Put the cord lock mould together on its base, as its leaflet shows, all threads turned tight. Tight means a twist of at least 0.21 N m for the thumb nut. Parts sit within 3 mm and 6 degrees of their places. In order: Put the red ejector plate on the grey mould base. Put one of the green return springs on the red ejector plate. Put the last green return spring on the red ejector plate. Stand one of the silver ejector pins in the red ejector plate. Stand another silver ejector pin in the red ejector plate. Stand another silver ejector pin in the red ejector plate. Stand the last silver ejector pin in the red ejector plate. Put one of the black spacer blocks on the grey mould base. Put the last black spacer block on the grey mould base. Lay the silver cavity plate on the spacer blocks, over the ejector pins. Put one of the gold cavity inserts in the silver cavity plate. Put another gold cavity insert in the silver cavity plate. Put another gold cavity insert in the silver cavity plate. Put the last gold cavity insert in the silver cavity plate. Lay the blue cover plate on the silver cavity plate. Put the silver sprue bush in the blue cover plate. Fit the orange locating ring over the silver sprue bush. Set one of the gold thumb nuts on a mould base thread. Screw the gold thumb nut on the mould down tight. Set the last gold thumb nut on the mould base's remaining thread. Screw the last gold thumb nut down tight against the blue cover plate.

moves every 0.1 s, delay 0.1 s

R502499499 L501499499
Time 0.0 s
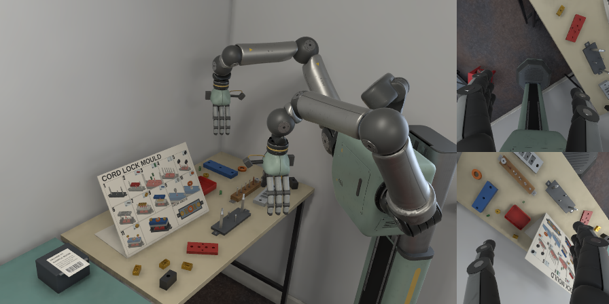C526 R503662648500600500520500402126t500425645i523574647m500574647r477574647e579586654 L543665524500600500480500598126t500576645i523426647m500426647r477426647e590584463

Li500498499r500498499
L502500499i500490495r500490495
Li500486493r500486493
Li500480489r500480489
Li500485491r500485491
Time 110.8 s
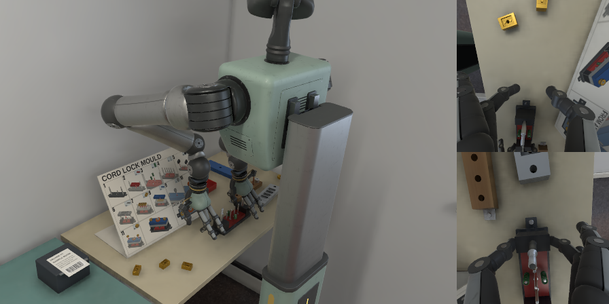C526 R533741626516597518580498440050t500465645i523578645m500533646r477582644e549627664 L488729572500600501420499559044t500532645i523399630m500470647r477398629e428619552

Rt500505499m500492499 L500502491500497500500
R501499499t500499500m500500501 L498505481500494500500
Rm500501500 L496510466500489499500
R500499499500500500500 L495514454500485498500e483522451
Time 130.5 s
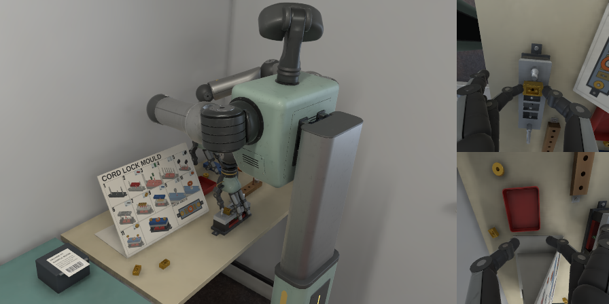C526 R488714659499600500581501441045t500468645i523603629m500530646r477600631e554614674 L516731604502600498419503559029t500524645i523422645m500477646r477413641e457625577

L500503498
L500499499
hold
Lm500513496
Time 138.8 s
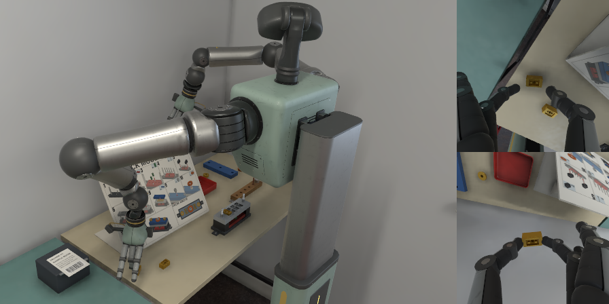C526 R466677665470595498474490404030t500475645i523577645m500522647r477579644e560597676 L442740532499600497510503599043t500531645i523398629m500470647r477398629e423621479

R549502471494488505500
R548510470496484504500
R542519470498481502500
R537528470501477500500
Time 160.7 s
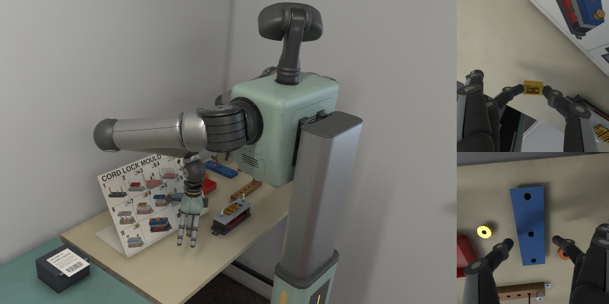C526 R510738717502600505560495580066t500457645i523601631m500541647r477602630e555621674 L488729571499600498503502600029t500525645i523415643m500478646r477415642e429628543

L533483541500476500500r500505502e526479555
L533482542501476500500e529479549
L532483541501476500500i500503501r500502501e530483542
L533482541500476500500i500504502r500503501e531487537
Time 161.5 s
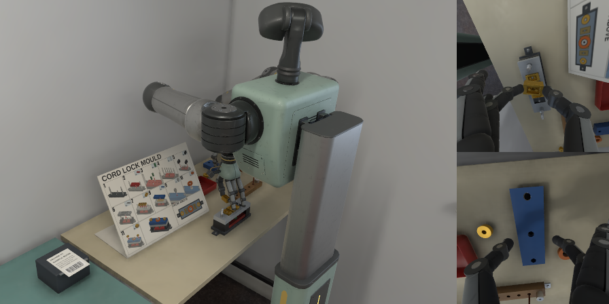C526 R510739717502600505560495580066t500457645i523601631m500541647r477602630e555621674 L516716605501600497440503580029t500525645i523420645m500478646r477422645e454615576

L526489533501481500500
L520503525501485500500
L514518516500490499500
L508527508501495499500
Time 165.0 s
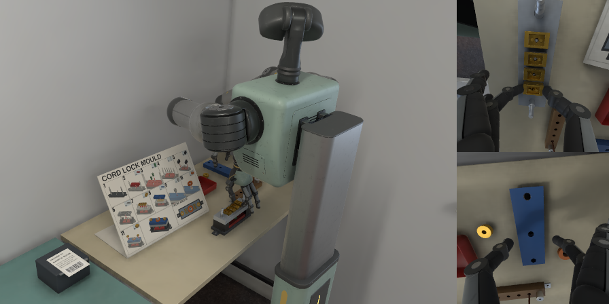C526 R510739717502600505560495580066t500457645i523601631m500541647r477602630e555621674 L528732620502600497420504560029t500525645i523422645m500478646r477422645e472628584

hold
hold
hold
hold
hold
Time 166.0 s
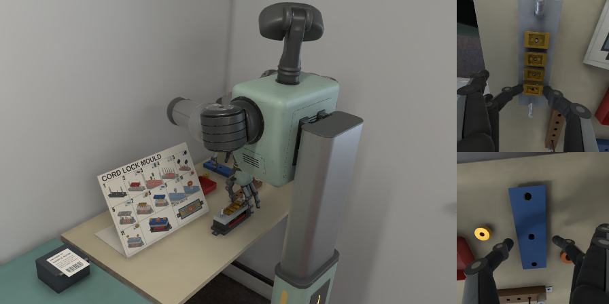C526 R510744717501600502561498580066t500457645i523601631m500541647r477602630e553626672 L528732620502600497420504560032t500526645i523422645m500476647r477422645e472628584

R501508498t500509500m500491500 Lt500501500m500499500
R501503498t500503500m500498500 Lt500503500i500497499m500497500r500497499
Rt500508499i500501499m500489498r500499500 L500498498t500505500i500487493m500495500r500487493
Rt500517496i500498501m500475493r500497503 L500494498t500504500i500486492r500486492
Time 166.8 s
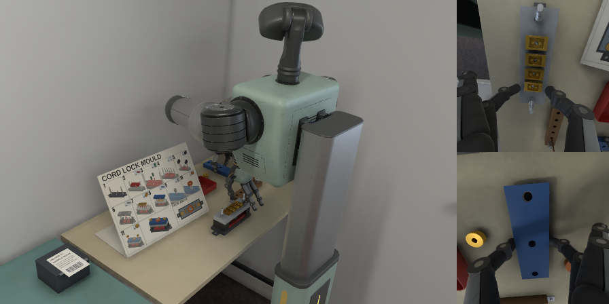C526 R510747717500600502561498580050t500464645i523595636m500531646r477595635e552629671 L526728617502600497420504560041t500530645i523404635m500471647r477403634e467626582

Ri500496503r500495503 L468500459501500501500
Ri500497502r500494504 L463501452r500495496
Rm500461485r500493504 L462501449501500501500
L462501448e460495463
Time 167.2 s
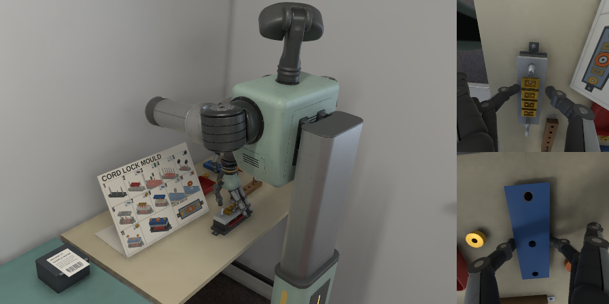C526 R510747717501600502561498580049t500465644i523590639m500532646r477589640e552629671 L513729603502600499420502560042t500530645i523398629m500471647r477402634e454626574

Rt500528492i500499501 L462501449500500501500e462492461
Ri500498501r500497502 L464500452501500501500r500498498
Ri500499501r500497502 L467500455
L476500466500500501500
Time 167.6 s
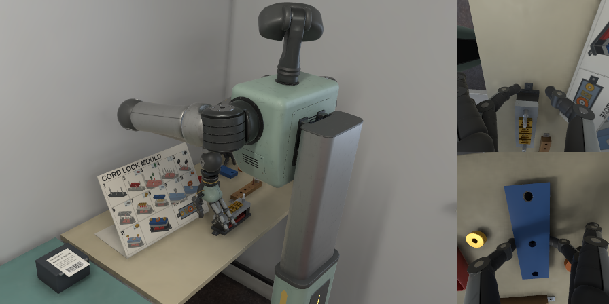C526 R510747717500600502561498580049t500465644i523589640m500532646r477583643e552629671 L496729582500600500420500560042t500530645i523398629m500471647r477399630e436624557

Rr500499500 L485500479r500498498
L493500490
Lr500497497
Rt500527492r500499500
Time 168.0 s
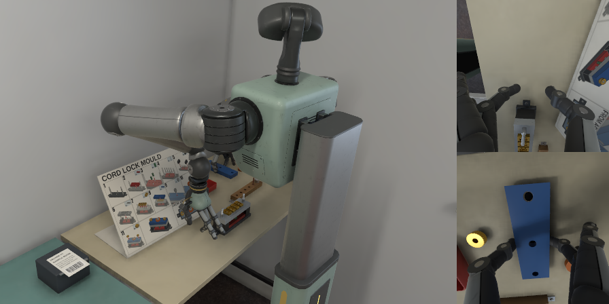C526 R510747717501600502561498580049t500465644i523587641m500532646r477581644e552629671 L488729572500600500420499560042t500530645i523398629m500471647r477400631e429623546

Rm500461485r500498501
hold
Rr500498501
hold
R501497498
hold
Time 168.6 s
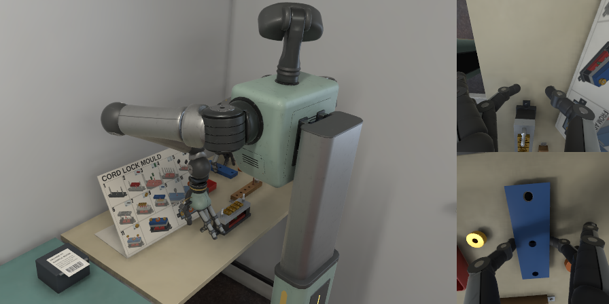C526 R510747717501600502561498580049t500465644i523587641m500532646r477579645e552629671 L488729572499600500420499560042t500530645i523398629m500471647r477400631e429623546

hold
hold
R500493497
R501490493500502500500
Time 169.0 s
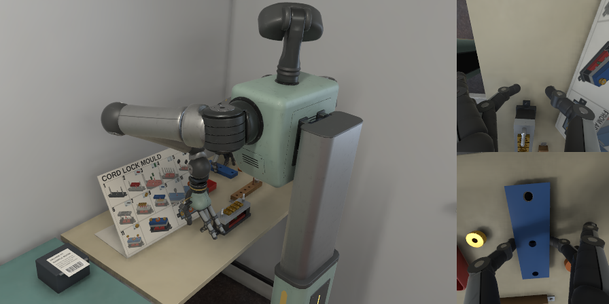C526 R510747717501600502561498580049t500465644i523587641m500532646r477578645e552629671 L488729572499600500420499560042t500530645i523398629m500471647r477400631e429623546

R503488482500507500500
R506486470500512500500
R507481458500517501500
R508479449499521500500
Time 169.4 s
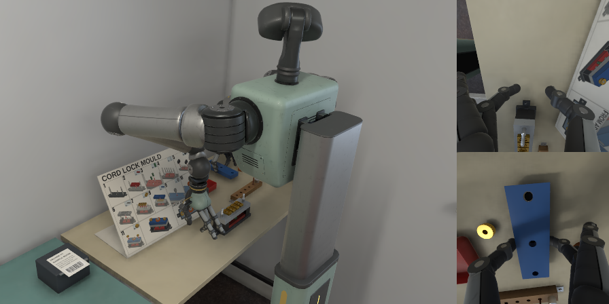C526 R511743710501600502568498573049t500465644i523587641m500532646r477578645e559623675 L488729572499600500420500560042t500530645i523398629m500471647r477400631e429623546

R508479444499523500500
R507479444500523500500
R507479445500523500500
R508480445499523500500
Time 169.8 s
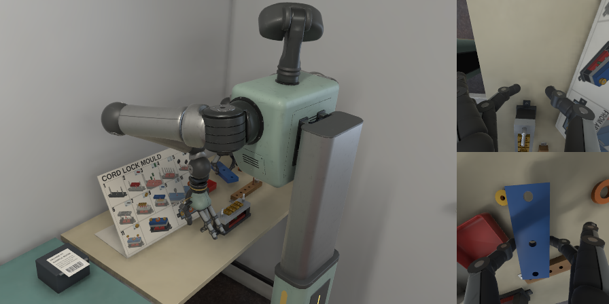C526 R513735688500600502588499547049t500465644i523587641m500532646r477578645e572618678 L488729572499600500420499560042t500530645i523398629m500471647r477400631e429623546

R509480445499523500500
R509480444499523500500
R508480445499523500500e494497499
R508479444499523499500
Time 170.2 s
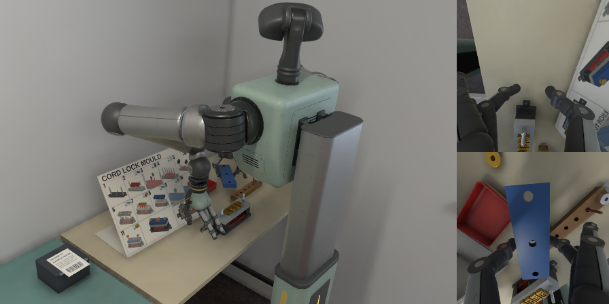C526 R517726661500600501600500509049t500465644i523587641m500532646r477578645e577617679 L488729572499600500420499560042t500530645i523398629m500471647r477400631e429623546

R507479445499523499500
R508480445500523500500
R508480446500523500500e473493495
R508480445500523499500e462485493
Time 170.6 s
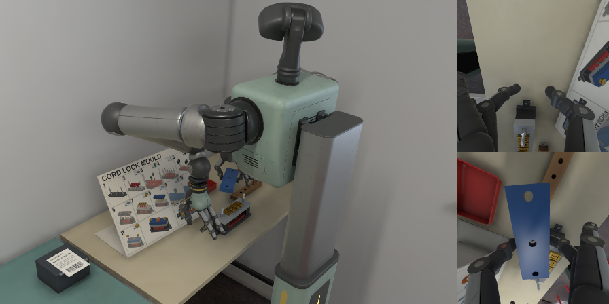C526 R519719641500600501598500479049t500465644i523587641m500532646r477578645e572617679 L488729572499600500420499560042t500530645i523398629m500471647r477400631e429623546

R507481450500521499500e458480490
R506486455500519499500e461488488
R505500464499516499500e471505488
R505513473499511500500e479516489
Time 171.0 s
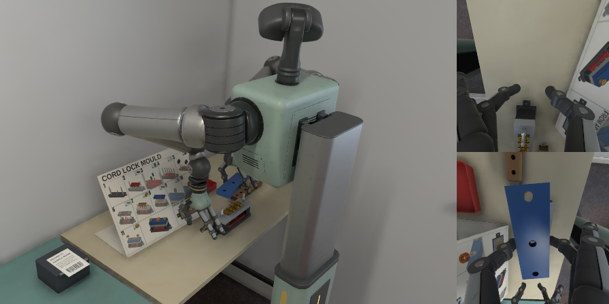C526 R521711619500600501586500450049t500465644i523587641m500532646r477578645e555611675 L488729572499600500420499560042t500530645i523398629m500471647r477400631e429623546

R504517486500506500500e488516493
R502513496e497510498
R501509499e501506500
R500505499
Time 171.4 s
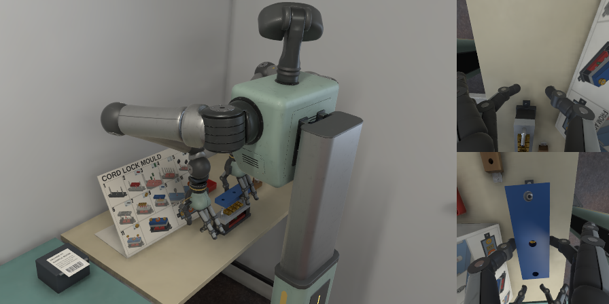C526 R522718611501600500580499441049t500465644i523587641m500532646r477578645e549617672 L488729572499600500420499560042t500530645i523398629m500471647r477400631e429623546

R500501499
hold
hold
hold
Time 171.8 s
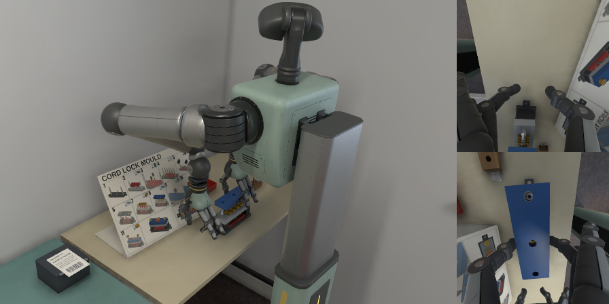C526 R522720611501600500581499441049t500465644i523587641m500532646r477578645e549618671 L488729572499600500420499560042t500530645i523398629m500471647r477400631e429623546

hold
hold
hold
R500499499
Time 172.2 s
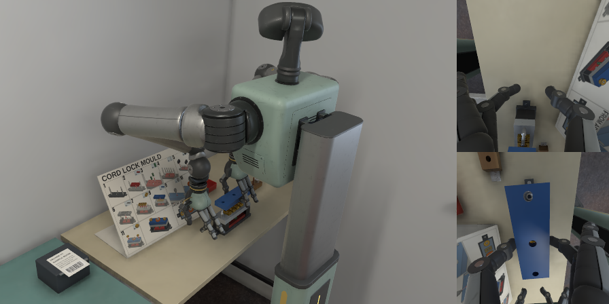C526 R522720612501600500581499441049t500465644i523587641m500532646r477578645e549618671 L488729572499600500420499560042t500530645i523398629m500471647r477400631e429623546

hold
hold
hold
R501501499
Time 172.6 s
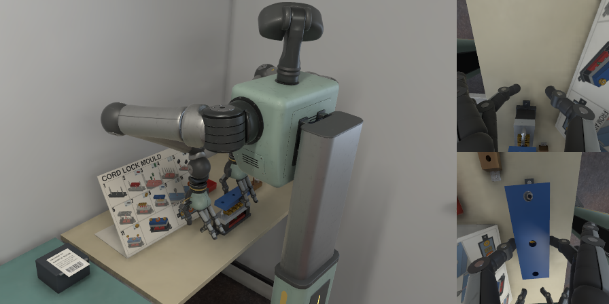C526 R522720612501600500581499441049t500465644i523587641m500532646r477578645e549618671 L488729572499600500420499560042t500530645i523398629m500471647r477400631e429623546

R502505499500501499500
R502509499
R501512499
R500515499
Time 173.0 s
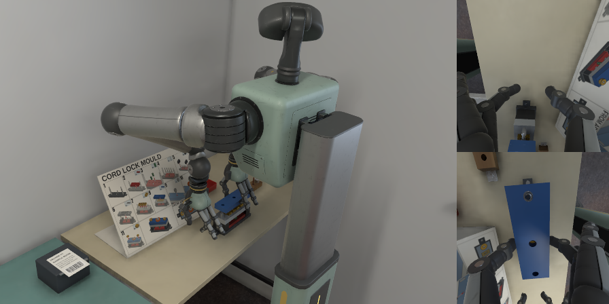C526 R522724611502600500580498440049t500465644i523587641m500532646r477578645e549620671 L488729572499600500420499560042t500530645i523398629m500471647r477400631e429623546

R500516499
R501512499
R501508499
hold
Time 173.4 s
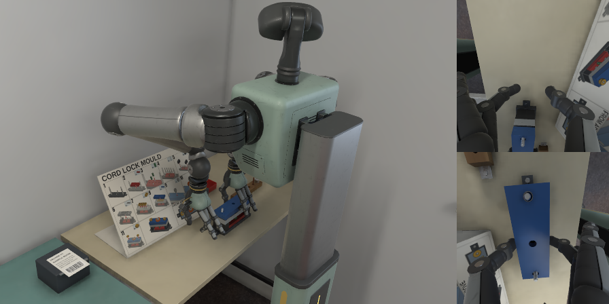C526 R522731612502600500580498440049t500465644i523587641m500532646r477578645e549626670 L488729572499600500420499560042t500530645i523398629m500471647r477400631e429623546

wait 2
R501499499t500520495m500470490
Rt500507499i500501500m500489498
Rt500499500m500500501
Rm500501500
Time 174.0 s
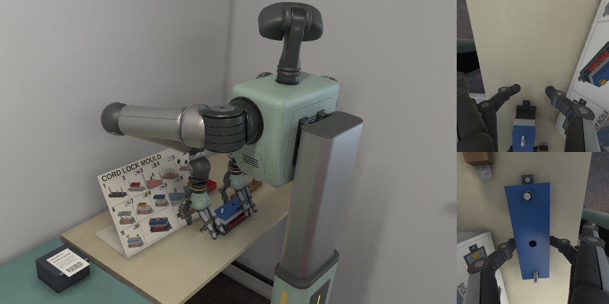C526 R522731612502600500580498440051t500464645i523587641m500533646r477578645e549626670 L488729572499600500420499560042t500530645i523398629m500471647r477400631e429623546

hold
Rt500500499i500499501m500500499
Rt500498500i500498501m500502500
R500498499t500494500i500505497m500506500r500508496
R500492499t500494500i500509493m500506500r500514492
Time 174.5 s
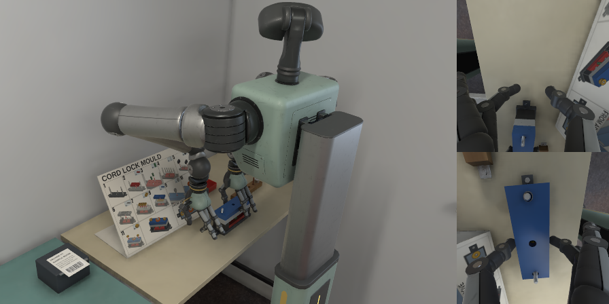C526 R522731612502600500580498440056t500462644i523586642m500535647r477578645e549626670 L488729572499600500420499560042t500530645i523398629m500471647r477400631e429623546

R501484499t500501501i500516488m500498500r500523484
R501474501t500508500m500492500r500518487
R502469505t500512500m500488500
R506474515t500512500m500489500e517476512
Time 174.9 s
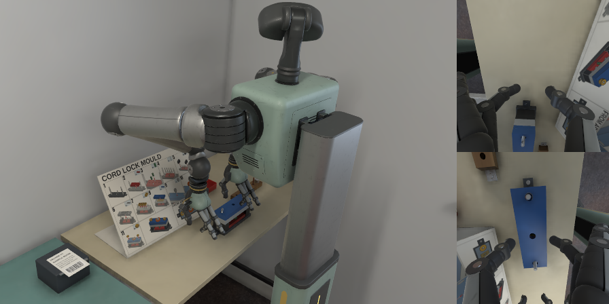C526 R522721612501600500580499440051t500464645i523600631m500532647r477601630e550619672 L488729572499600500420499560042t500530645i523398629m500471647r477400631e429623546

R511483527499500500500t500506500m500495500e533479515
R515496539t500505500m500495500
R519506547499501500500t500502500m500496499
R521510553t500510497i500499501m500484495r500497503
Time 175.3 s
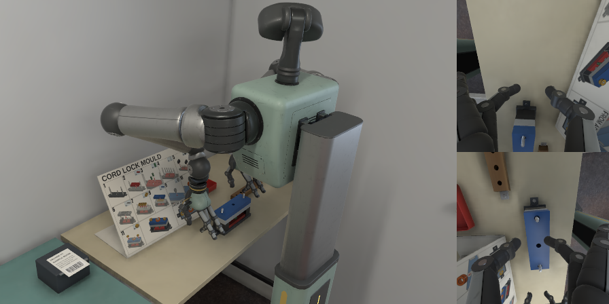C526 R527718626502600499580498440038t500471645i523602630m500526647r477602629e563614677 L488729571500600500420499560042t500530645i523398629m500471647r477400631e429623546

R521510555500501500500t500502500i500501499m500499500r500501500
R521510557t500506499i500500499m500493499r500499501
R521510557500501499500t500498501i500501499m500507502r500501499e546495500
R521510555i500503498e536494498
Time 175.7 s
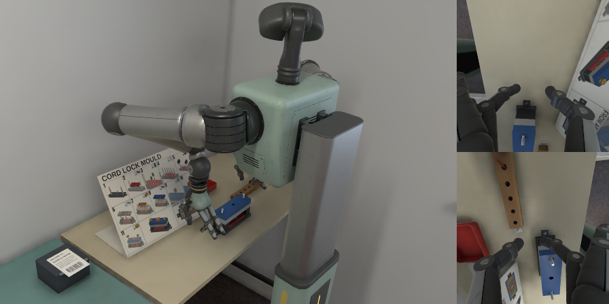C526 R538723650502600498579497439025t500476644i523600631m500519645r477601631e590613680 L488729572499600500420499560042t500530645i523398629m500471647r477400631e429623546

R520510556500501500500
R521510556i500502498m500503501
R519510552i500501499e519505496
R516510544501501500500e511508497
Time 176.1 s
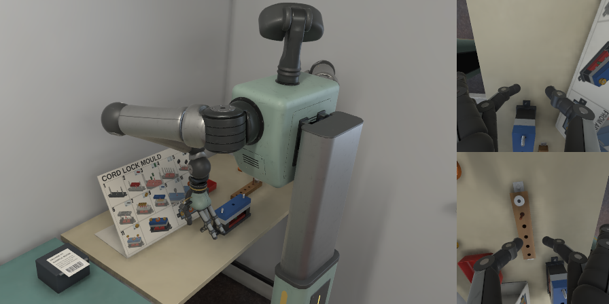C526 R548728678502600497578496438033t500474645i523603629m500524646r477601631e606613677 L488729572499600500420499560042t500530645i523398629m500471647r477400631e429623546

R512510533
R507511518
R503511506
R501508501
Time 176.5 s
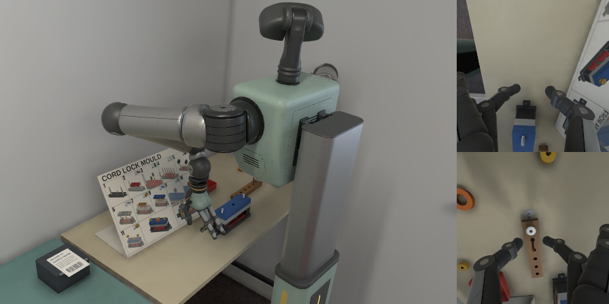C526 R552733687503600497578496437033t500474645i523603629m500525647r477601631e607615677 L488729572499600500420499560042t500530645i523398629m500471647r477400631e429623546

R500505500
R501502499500500500500
hold
hold
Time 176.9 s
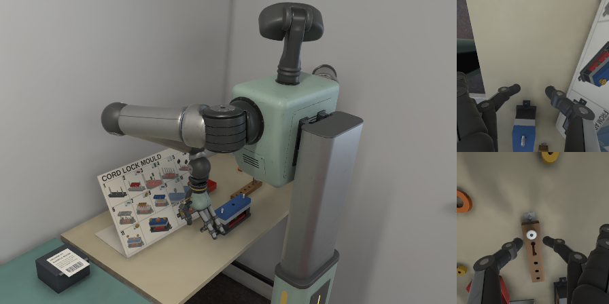C526 R553735688503600497578496437033t500474645i523603629m500525647r477601631e607616677 L488729572499600500420499560042t500530645i523398629m500471647r477400631e429623546

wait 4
R499498498
hold
hold
hold
R500508498
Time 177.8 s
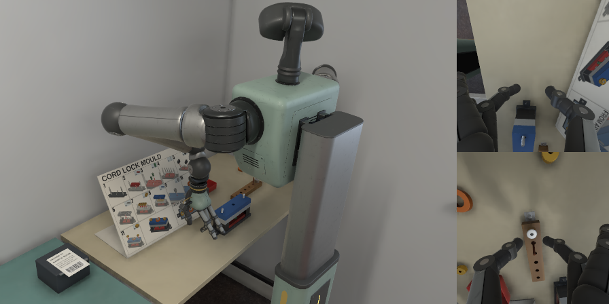C526 R552735688502600498578497437033t500474645i523603629m500525647r477601631e606616677 L488729572499600500420499560042t500530645i523398629m500471647r477400631e429623546

R500516498t500501500m500498500
R500517498t500504500m500495500
R500513499t500508500m500491500
R500507499t500510500m500495500
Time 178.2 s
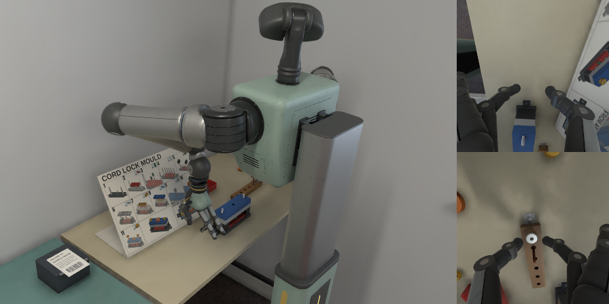C526 R552740687503600497578496437031t500475645i523603629m500523647r477601631e604618677 L488729572499600500420499560042t500530645i523398629m500471647r477400631e429623546

Rt500504500m500495500
Rm500496500
Rt500503499i500499501m500492498r500501499
R500499499t500509497i500494505m500486494r500498502
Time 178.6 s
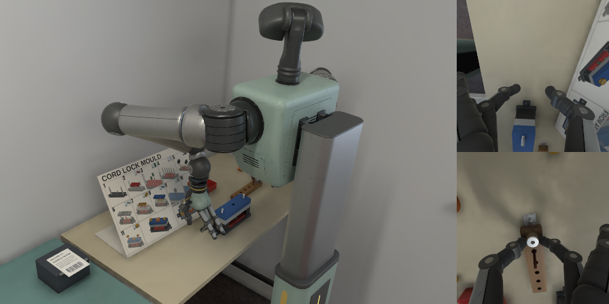C526 R552742687503600497578496437020t500480645i523603629m500517647r477601631e603619677 L488729572499600500420499560042t500530645i523398629m500471647r477400631e429623546

Rt500513495m500481491r500495504
R500497499i500494505m500483492r500493506
R500491499t500514495i500494505m500482493r500493506
R500482499t500513495i500494505r500493505
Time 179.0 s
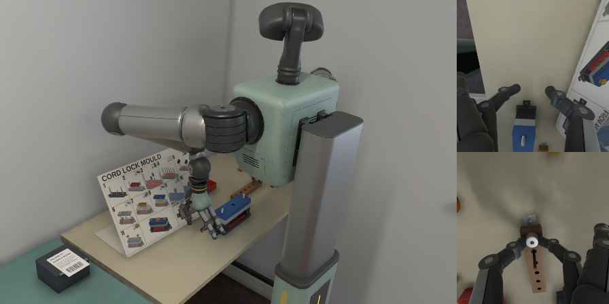C526 R552742687503600497578496437017t500481645i523597634m500515646r477596635e603619677 L488729572499600500420499560042t500530645i523398629m500471647r477400631e429623546

R500473498i500493505
R499467495i500493504
R496467487
R492471476i500495503m500481492e500489501
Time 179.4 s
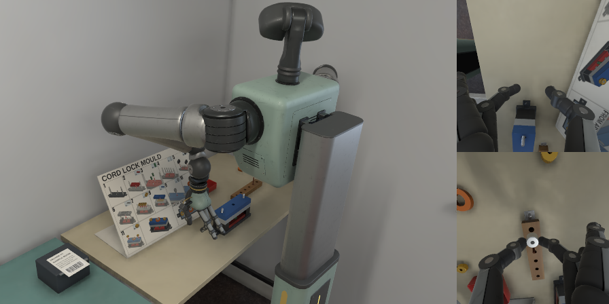C526 R552732687502600498578497437016t500482644i523589640m500516646r477587641e608615676 L488729572499600500420499560042t500530645i523398629m500471647r477400631e429623546

R487480463i500493504
R483488453500499500500
R481493446
R480494441500499499500
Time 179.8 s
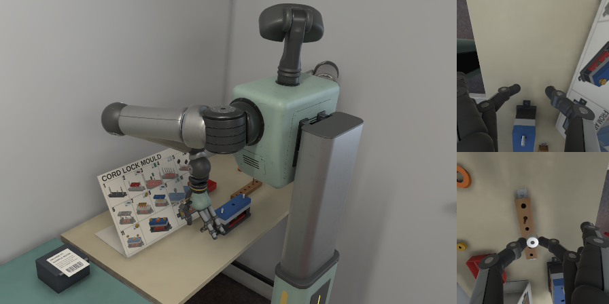C526 R546723673502600498578497437016t500482644i523582643m500515646r477586642e607612677 L488729572499600500420499560042t500530645i523398629m500471647r477400631e429623546

R480494440
R478494439499499500500e453505503
R479494440499499500500e448503501
R479493439500499500500
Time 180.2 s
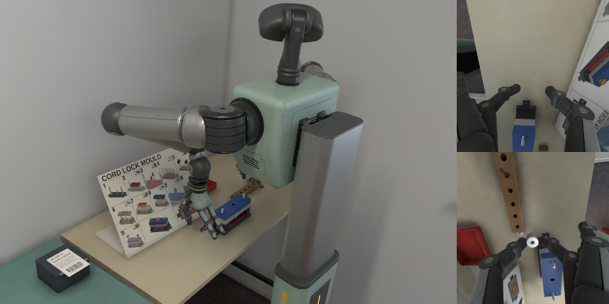C526 R536721648503600498579497438016t500482644i523581644m500515646r477586642e591614679 L488729572499600500420499560042t500530645i523398629m500471647r477400631e429623546

R480494439500499500500
R480494442
R484497452499499500500
R488500464e459506484
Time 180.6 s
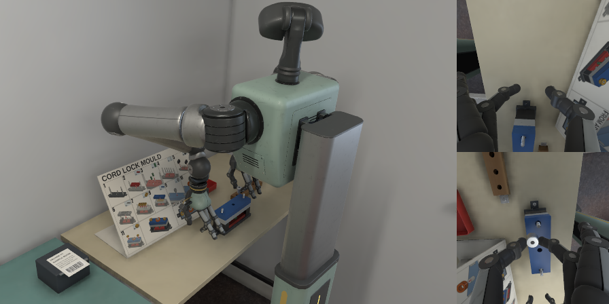C526 R525718619502600498580497440016t500482644i523581644m500515646r477586642e559619675 L488729572499600500420499560042t500530645i523398629m500471647r477400631e429623546

R493505479
R498509491
R500509496
R501505498
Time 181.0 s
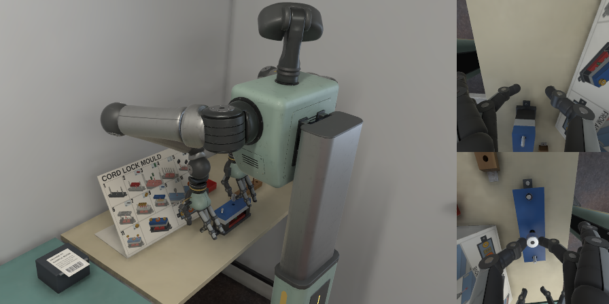C526 R522721612503600497580496440016t500482644i523581644m500515646r477586642e552621673 L488729571499600500420499560042t500530645i523398629m500471647r477400631e429623546

R500502499
hold
hold
hold
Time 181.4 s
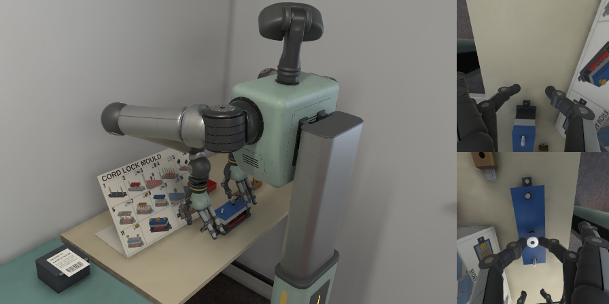C526 R522722611502600497580496440016t500482644i523581644m500515646r477586642e552622672 L488729572499600500420499560042t500530645i523398629m500471647r477400631e429623546

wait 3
R501499500501500500500
hold
hold
R501500499
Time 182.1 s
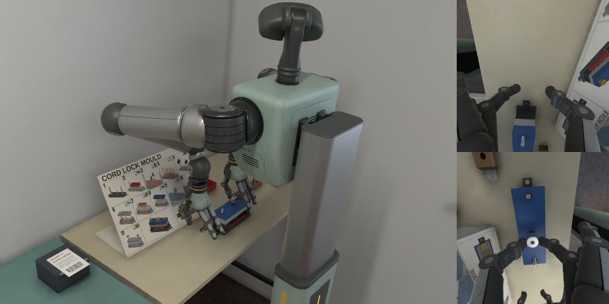C526 R522722612502600498580497440016t500482644i523581644m500515646r477586642e552622672 L488729572499600500420499560042t500530645i523398629m500471647r477400631e429623546

R501501499
R501502499
R500502499
R500502499
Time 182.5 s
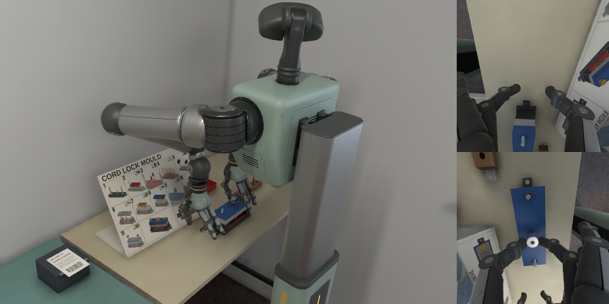C526 R522723612502600498580497440016t500482644i523581644m500515646r477586642e552623672 L488729572499600500420499560042t500530645i523398629m500471647r477400631e429623546

R501502499
R501502499
R501502499
R501502499
